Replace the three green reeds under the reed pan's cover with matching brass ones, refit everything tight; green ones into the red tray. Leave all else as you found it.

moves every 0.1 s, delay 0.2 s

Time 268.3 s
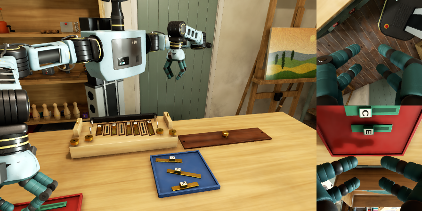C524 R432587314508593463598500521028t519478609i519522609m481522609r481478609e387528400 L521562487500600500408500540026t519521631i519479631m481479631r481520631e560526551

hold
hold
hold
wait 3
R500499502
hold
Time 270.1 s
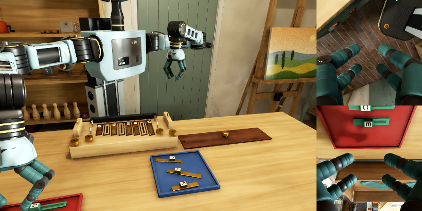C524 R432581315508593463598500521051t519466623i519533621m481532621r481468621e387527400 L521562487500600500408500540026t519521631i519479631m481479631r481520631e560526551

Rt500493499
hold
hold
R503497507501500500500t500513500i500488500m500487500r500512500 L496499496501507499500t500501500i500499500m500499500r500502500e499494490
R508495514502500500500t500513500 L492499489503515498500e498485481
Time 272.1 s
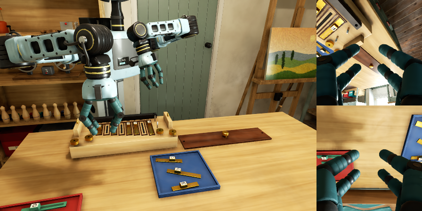C524 R465564366501600495598500521028t519478631i519522631m481521631r481478631e394521397 L497561450534593484544499590028t519522631i519478631m481478631r481522631e537506508

hold
hold
hold
Rr500499500
hold
hold
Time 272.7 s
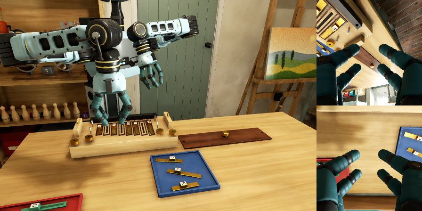C524 R468562372500600500598500521027t519478631i519522631m481522631r481478631e397520396 L497561450534593484544500590028t519522631i519478631m481478631r481522631e537506508

hold
B501502494
B502505485
B504508473
R500499502 B505511463
B507514452
B508517443
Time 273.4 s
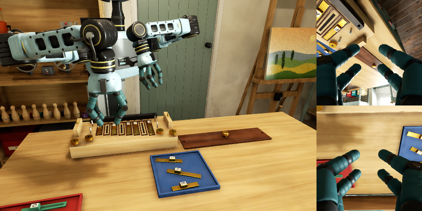C524 R464562371500600500599500517027t519478631i519522631m481522631r481478631e394520399 L496561448533593482547500588028t519522631i519478631m481478631r481522631e539506505

B509519435
B510521429
B512522424
B512523421
B512524419
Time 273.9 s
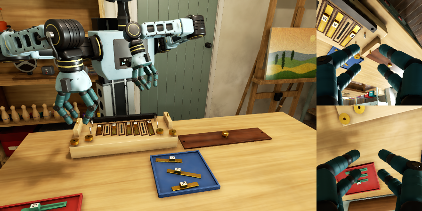C524 R442562373500600500600500496027t519478631i519522631m481522631r481478631e379520415 L489561442528593476565500576028t519522631i519478631m481478631r481522631e543506488

B512524418
B513524419
B512523423
B511521427
B510519433
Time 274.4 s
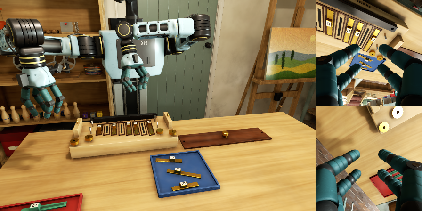C524 R412562384500600500594500467027t519478631i519522631m481522631r481478631e365520442 L478561436520593468584500554028t519522631i519478631m481478631r481522631e542506464

B509517440
B507515449
B506513458
B504510469
B503506480
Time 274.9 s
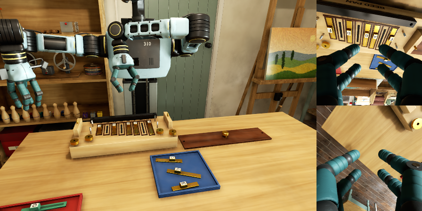C524 R392562398501600500584500446027t519478631i519522631m481522631r481478631e359520466 L467561433512593465595500533028t519522631i519478631m481478631r481522631e537506445

B501502491
hold
hold
hold
hold
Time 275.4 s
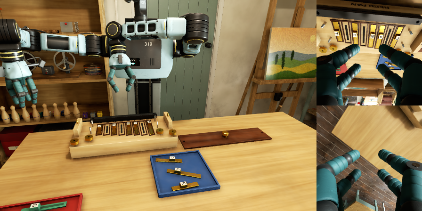C524 R387562402500600500580500440027t519478631i519522631m481522631r481478631e359520473 L464561432510593464596500526028t519522631i519478631m481478631r481522631e535506440

hold
hold
hold
L505502495
L511505486
L520510471
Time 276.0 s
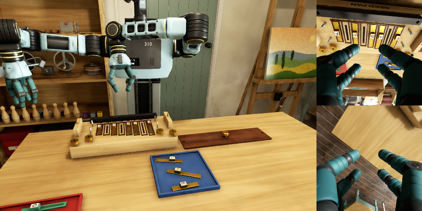C524 R387562402500600500580500440027t519478631i519522631m481522631r481478631e359520472 L465561433510593464596500526028t519522631i519478631m481478631r481522631e535506440

L528515459
L534519449
L537520444500501500500
L539521442
L537521445499502500500e527505503
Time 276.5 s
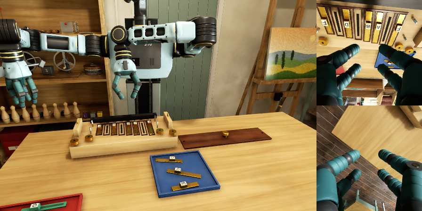C524 R387562402500600500580500440027t519478631i519522631m481522631r481478631e359520472 L472565420510593464596500526028t519522631i519478631m481478631r481522631e544509439

L529518456499501500500e507467512
L520510472499500500500e496454515
L511501486e492461513
hold
hold
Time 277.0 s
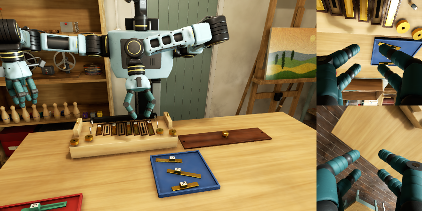C524 R387562402500600500580500440027t519478631i519522631m481522631r481478631e359520473 L485574400509593464597500525028t519522631i519478631m481478631r481522631e551505442

hold
hold
hold
hold
hold
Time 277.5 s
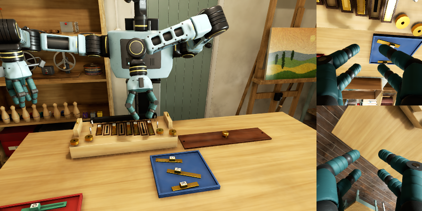C524 R387562402500600500580500440027t519478631i519522631m481522631r481478631e359520472 L487573399510593464597500525028t519522631i519478631m481478631r481522631e551500444

L504500497498487505500
L506501493497473511500
L510501488495456518500
L512501484494444522500
L513502482494437525500
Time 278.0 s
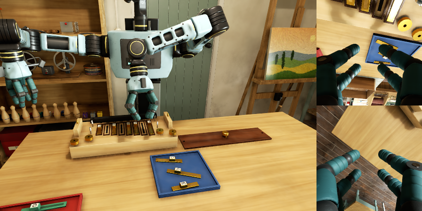C524 R387562402500600500580500440027t519478631i519522631m481522631r481478631e359520472 L487573397509593464591507541028t519522631i519478631m481478631r481522631e551501444

L514502481494434526500
L514503481493433526500e503504499
L514503481493433526500
L513503482493433526500
L513503481493433527500
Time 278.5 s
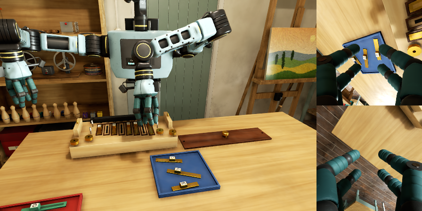C524 R387562402500600500580500440027t519478631i519522631m481522631r481478631e359520473 L493575389510593464518534592028t519522631i519478631m481478631r481522631e553503443

L514504481493433527500
L514505481493433527500
L514505481493433527500e502507498
L514505482493433526500e500506498
L514506482493433526500e499507497
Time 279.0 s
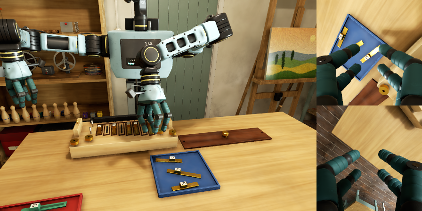C524 R387562402500600500580500440027t519478631i519522631m481522631r481478631e359520473 L498576381509593464425530559028t519522631i519478631m481478631r481522631e555506442

L514506481493432526500e499509497
L513506481493432527500e499509497
L513507481493433527500e498509497
L513507482493433527500
L514507481494433527500
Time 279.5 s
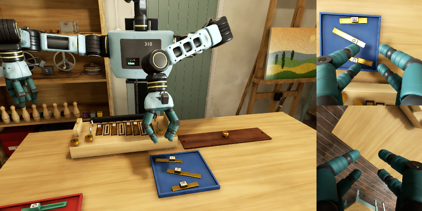C524 R387562402500600500580500440027t519478631i519522631m481522631r481478631e359520473 L503579373509593464405497468028t519522631i519478631m481478631r481522631e555509442

L514508481494433527500
L514509481494433526500
L513509481493433526500
L513509482493433526500
L513509482493433526500
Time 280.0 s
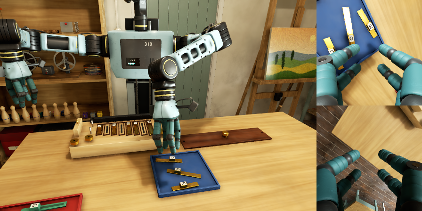C524 R387562402500600500580500440027t519478631i519522631m481522631r481478631e359520473 L508583365509593464477467409028t519522631i519478631m481478631r481522631e555513440

L514510482494433527500
L514510481494433527500e489511496
L514511481494433527500e487512495
L514511481493432526500e487514496
L513511482493434526500e488516496
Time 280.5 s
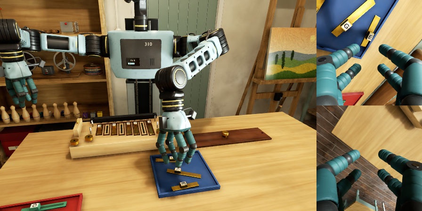C524 R387562402500600500580500440027t519478631i519522631m481522631r481478631e359520473 L514587357508593464571469437028t519522631i519478631m481478631r481522631e552518439

L512510484494441523500
L510508487495452519500
L507505493497469512500
L504502497498484506500
hold
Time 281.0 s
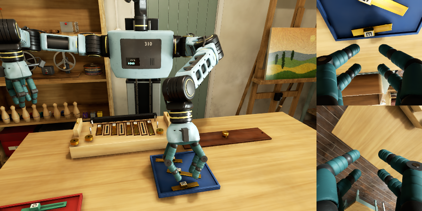C524 R387562402500600500580500440027t519478631i519522631m481522631r481478631e358520473 L518591349509593464599497515028t519522631i519478631m481478631r481522631e548524437

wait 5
L501499502
hold
hold
L502506503
L502513503500499501500
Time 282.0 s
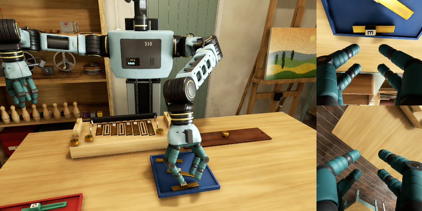C524 R387562402500600500580500440027t519478631i519522631m481522631r481478631e358520473 L519592349509593463597500524028t519522631i519478631m481478631r481522631e547525437

L502523503
L502527502500498500500
L502524502500499500500
L502517502
L501508502
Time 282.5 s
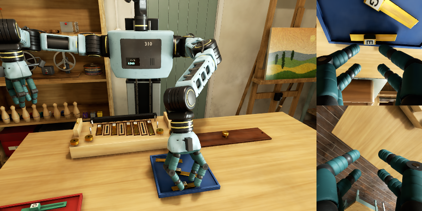C524 R387562402500600500580500440027t519478631i519522631m481522631r481478631e358520473 L519599349509593464597500525028t519522631i519478631m481478631r481522631e546528437

hold
hold
hold
L501502501t500495500i500506500m500505500r500496500
hold
L501503502t500495500m500505500r500496500
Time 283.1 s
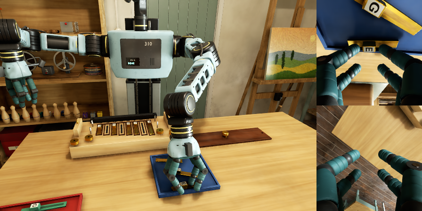C524 R387562402500600500580500440027t519478631i519522631m481522631r481478631e358520473 L519602349509593464597501525028t519522631i519478631m481478631r481522631e545530437

Lt500495500i500506500m500505500r500496500
Lt500495500i500506500m500505500r500496500
Lt501500500i500506500m500505500r500496500
L501503501i500501499m500505500r500496500
Li500501499m500505500r500496500
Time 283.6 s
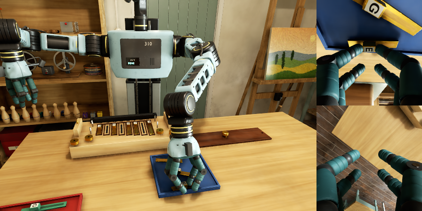C524 R387562403500600500580500440027t519478631i519522631m481522631r481478631e359520472 L519601349509593464597501525017t518516631i519483632m481486631r481516631e545530437

Lm500505500r500496500
Lm500505500r500496500
Lm500505500r500496500
Lt500501500i500501500r500496500
Li500500501r500496500
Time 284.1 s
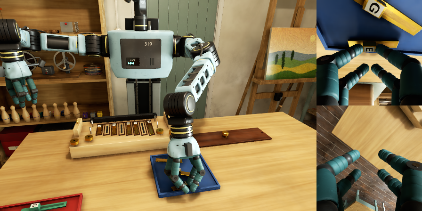C524 R387562402500600500580500440027t519478631i519522631m481522631r481478631e359520472 L519602349509593464597501525018t519517631i519483631m481493631r481511631e545530437

Li500500501r500496500
Li500501500m500502499r500499499
Lt500495498i500508497m500509495r500492496
L501501501t500490496i500515494m500516491r500485492
L501499501t500487495i500519492m500520489r500482490
L501495501
L502489502t500489496m500518490
L500484503500502500500t500493498i500512496m500512494r500488494
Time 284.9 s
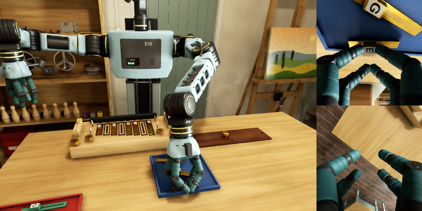C524 R387562402500600500580500440027t519478631i519522631m481522631r481478631e359520473 L519602349509593464597501525015t519516630i519485630m481496630r481507630e545530437

L497481506500505500500t500496500i500507498m500508497r500493497
L491478512500510500500
L482473520500517500500t500496499m500508496
L472471529500523500500
L462472538500528500500t500494498i500510497m500510495r500490496
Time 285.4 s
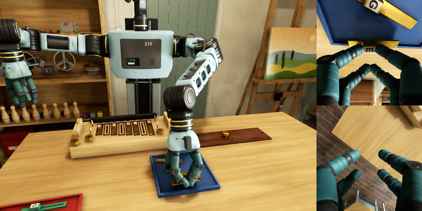C524 R387562402500600500580500440027t519478631i519522631m481522631r481478631e358520473 L518596350507593463598500521016t519516631i519484631m481496631r481508630e548526437

L456474543500530500500t500493497i500512496m500512494r500488495
L453476546500531500500t500491497i500514495m500514493r500486494
L453478547500531500500t500490496i500515493m500516491r500485492
L453481547501531501500t500489496i500517493m500517490r500483491
L452485547501531501500i500518492m500518489r500482490e499490502
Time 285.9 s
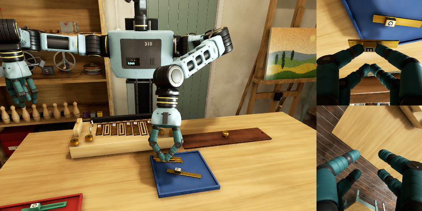C524 R387562402500600500580500440027t519478631i519522631m481522631r481478631e358520473 L503586364494592462599500484015t519516630i519485631m481496631r481507631e557516440

L451490548501531501500
L450494548500531500500m500518490
L450497549500531500500
L450498548500531500500
L450499548501531500500
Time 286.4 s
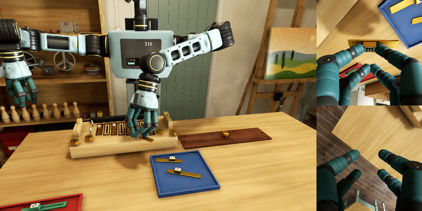C524 R387562402500600500580500440027t519478631i519522631m481522631r481478631e359520473 L482580383479592468583500444015t519516630i519485631m481497630r481507630e557512441

L450499548501531501500
L450500548501531501500
L452502546500530501500t500490496i500516493m500516491r500484492
L456507542500529500500t500489496i500518493m500518490r500482491
L465511534500525500500
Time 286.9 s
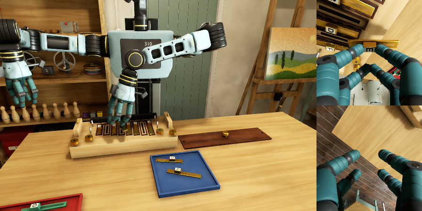C524 R387562402500600500580500440027t519478631i519522631m481522631r481478631e359520473 L461580402468593481551500414015t519516630i519485631m481497630r481507630e549513439

L476513524500520501500i500518492
L487511515500513501500t500490496i500516493m500516491r500484492
L495507507t500494498i500510496m500511495r500490495
Lt500496499i500507498m500508497r500493497
Li500507497m500508496
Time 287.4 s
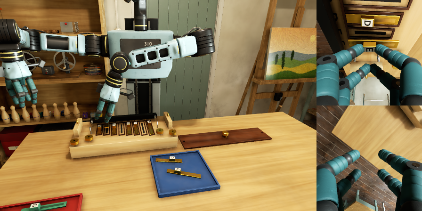C524 R387562402500600500580500440027t519478631i519522631m481522631r481478631e359520472 L446584415463593492520500402015t519516630i519485631m481497630r481507631e540518437

hold
hold
hold
hold
hold
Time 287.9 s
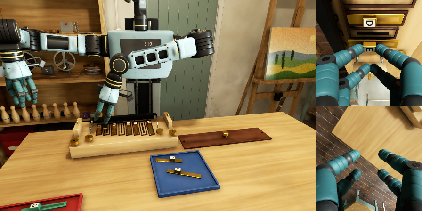C524 R387562402500600500580500440027t519478631i519522631m481522631r481478631e359520472 L446585416463593493518500402016t519516631i519484631m481496631r481508631e540519437

hold
L502505501
L502510501
L502513501
L502512502
L501509502
L501507501
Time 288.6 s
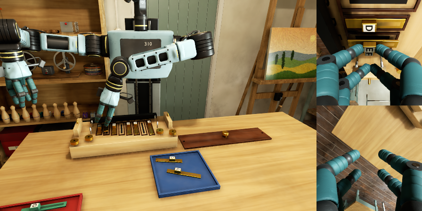C524 R387562402500600500580500440027t519478631i519522631m481522631r481478631e359520472 L446588416463593493518500402016t519516631i519484631m481496631r481508631e540520437

L501505501
L501504501
hold
Lt500495498i500509497m500509495r500491496
Lt500493497i500510496m500511494r500489495
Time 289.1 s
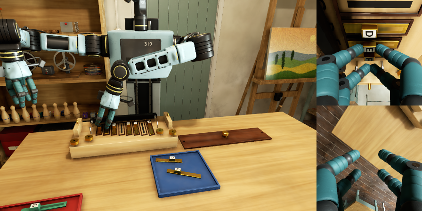C524 R387562402500600500580500440027t519478631i519522631m481522631r481478631e359520472 L446591416463593493518500402016t519516631i519484630m481496631r481508631e540521437

Lt500492497i500512496m500513494r500487494
L501501501t500491497i500514495m500515493r500485493
Lt500490496i500516493m500516491r500484491
L501502501t500484493i500525488m500524484r500475485
L501504501t500481491i500529485m500528480r500472482
L500505501m500528480
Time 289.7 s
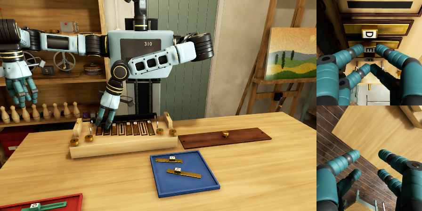C524 R387562402500600500580500440027t519478631i519522631m481522631r481478631e359520472 L446591416463593493518500402015t518515630i519485630m481497631r481507630e539521437

L500507501i500529484r500472481
L499509501
L499511500
L499512500
L499513500
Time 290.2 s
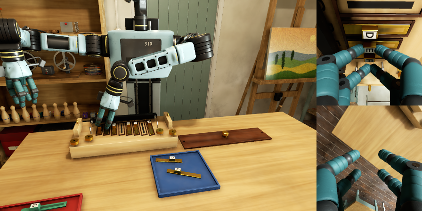C524 R387562403500600500580500440027t519478631i519522631m481522631r481478631e359520472 L446591416463593493518500402014t518515629i519486629m481497630r481507630e539522437

L500511500
L500507500
L501504501
L502501501
L502498501
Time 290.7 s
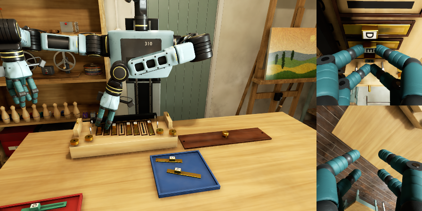C524 R387562403500600500580500440027t519478631i519522631m481522631r481478631e359520472 L446591416464593493518500402014t518515629i519485629m481497630r481507630e538522437

L502497501
L502496501
Lt500484494i500526488m500525484r500475485
Lt500483493i500528486m500527482r500473483
Lt500482492i500530484m500528480r500472482
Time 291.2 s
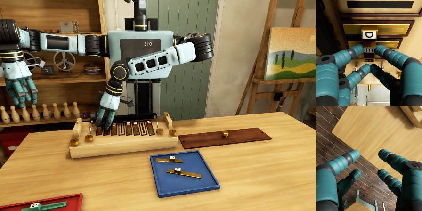C524 R387562402500600500580500440027t519478631i519522631m481522631r481478631e359520472 L446591416463593493518500402014t518515629i519485630m481497630r481507630e539522437

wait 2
L501498501t500491496i500516493m500515491r500485492
L501499501t500501500i500499500m500500501r500501500
Lt500502500i500498500m500498500r500502500
L501498501t500504500i500496500m500496500r500504500
L501495501t500507500i500493500m500487499r500511500
L501490501t500507501i500493500m500484500r500511500
